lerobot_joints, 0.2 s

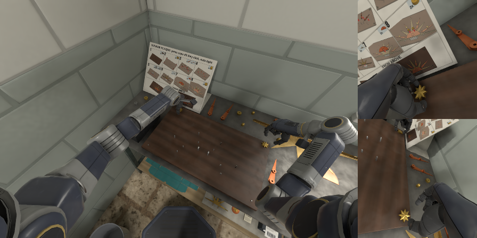R joints 45 27 2 84 35 -99 -67, 444 -425 92, 0 0 -100, 86 51 0, 21, tips 16 22 124, 15 72 125, 6 43 74, -10 40 66, -21 39 60. L joints -2 56 -56 40 28 -48 26, 669 -5 35, -1 1 -100, -97 25 1, 22, tips 15 -21 124, 15 -73 125, 6 -43 74, -10 -40 66, -21 -39 59. Torso joints 628. Base. Head 0 53. Camera 109 -1 681, 60 0 -80, 0 -100 0
{"right_j1.pos": 44.8, "right_j2.pos": 27.4, "right_j3.pos": 1.9, "right_j4.pos": 83.9, "right_j5.pos": 35.4, "right_j6.pos": -99.5, "right_j7.pos": -67.3, "right_grip.pos": 22, "right_thumb_x.pos": 15.6, "right_thumb_y.pos": 21.9, "right_thumb_z.pos": 123.9, "right_index_x.pos": 15.5, "right_index_y.pos": 72.1, "right_index_z.pos": 125.5, "right_middle_x.pos": 6.0, "right_middle_y.pos": 43.5, "right_middle_z.pos": 73.7, "right_ring_x.pos": -9.8, "right_ring_y.pos": 39.9, "right_ring_z.pos": 65.7, "right_little_x.pos": -21.4, "right_little_y.pos": 39.3, "right_little_z.pos": 59.5, "left_j1.pos": -1.9, "left_j2.pos": 55.8, "left_j3.pos": -56.0, "left_j4.pos": 39.9, "left_j5.pos": 27.9, "left_j6.pos": -48.3, "left_j7.pos": 26.5, "left_grip.pos": 23, "left_thumb_x.pos": 14.9, "left_thumb_y.pos": -21.0, "left_thumb_z.pos": 124.1, "left_index_x.pos": 15.0, "left_index_y.pos": -72.6, "left_index_z.pos": 125.4, "left_middle_x.pos": 6.4, "left_middle_y.pos": -43.4, "left_middle_z.pos": 73.9, "left_ring_x.pos": -9.8, "left_ring_y.pos": -40.5, "left_ring_z.pos": 66.1, "left_little_x.pos": -21.4, "left_little_y.pos": -39.1, "left_little_z.pos": 59.5, "t1.pos": 628.3, "forward.pos": 0.0, "left.pos": 0.0, "turn_left.pos": 0.0, "pan.pos": 0.0, "tilt.pos": 52.7}

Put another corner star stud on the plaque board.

{"right_j1.pos": 44.8, "right_j2.pos": 27.4, "right_j3.pos": 1.9, "right_j4.pos": 83.9, "right_j5.pos": 35.5, "right_j6.pos": -99.5, "right_j7.pos": -67.3, "right_grip.pos": 22, "right_thumb_x.pos": 15.7, "right_thumb_y.pos": 21.7, "right_thumb_z.pos": 124.0, "right_index_x.pos": 15.4, "right_index_y.pos": 71.6, "right_index_z.pos": 125.4, "right_middle_x.pos": 5.8, "right_middle_y.pos": 43.8, "right_middle_z.pos": 73.9, "right_ring_x.pos": -9.8, "right_ring_y.pos": 40.2, "right_ring_z.pos": 65.4, "right_little_x.pos": -21.3, "right_little_y.pos": 39.0, "right_little_z.pos": 59.2, "left_j1.pos": -2.0, "left_j2.pos": 55.7, "left_j3.pos": -56.0, "left_j4.pos": 39.5, "left_j5.pos": 27.8, "left_j6.pos": -47.9, "left_j7.pos": 26.5, "left_grip.pos": 23, "left_thumb_x.pos": 14.8, "left_thumb_y.pos": -21.2, "left_thumb_z.pos": 124.1, "left_index_x.pos": 14.6, "left_index_y.pos": -72.4, "left_index_z.pos": 125.4, "left_middle_x.pos": 6.4, "left_middle_y.pos": -43.6, "left_middle_z.pos": 73.9, "left_ring_x.pos": -9.9, "left_ring_y.pos": -40.6, "left_ring_z.pos": 65.5, "left_little_x.pos": -20.9, "left_little_y.pos": -39.3, "left_little_z.pos": 58.6, "t1.pos": 628.3, "forward.pos": 0.0, "left.pos": -0.1, "turn_left.pos": 0.0, "pan.pos": 0.0, "tilt.pos": 52.7}
